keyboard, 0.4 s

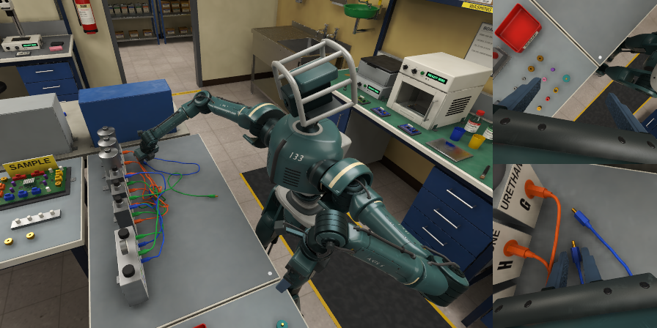R -496 912 1153, -38 86 33, 64 -2 77, 23. L 139 648 393, -21 97 16, 59 -1 81, 110. Base. Camera 940, 2 62 78, 100 -3 0

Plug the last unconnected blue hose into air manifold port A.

R> f12
